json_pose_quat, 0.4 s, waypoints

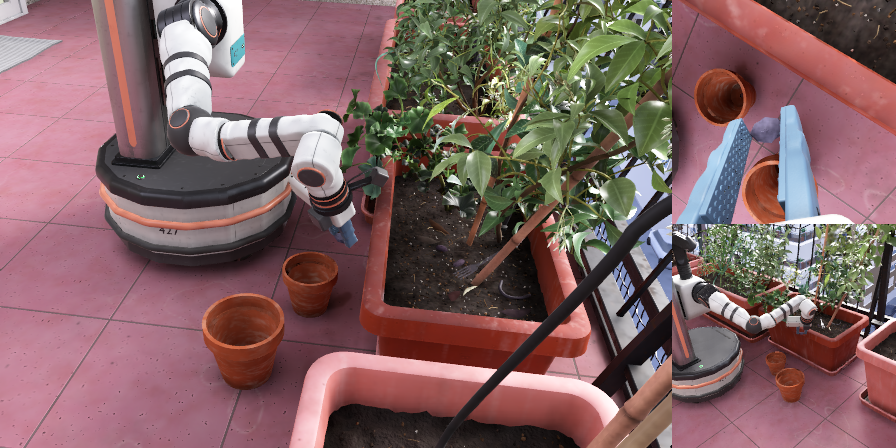R 435 -446 314, 23 37 -90, 73 -68 -9, 31. Camera 504 -1305 905, -9 83 -55, 99 13 3
{"arm": {"position": [0.435, -0.446, 0.314], "rotation": [0.130, -0.896, -0.382, -0.184], "gripper": 0.031}}

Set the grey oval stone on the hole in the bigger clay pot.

{"arm": {"position": [0.332, -0.470, 0.230], "rotation": [0.112, -0.818, -0.563, -0.032], "gripper": 0.022}}
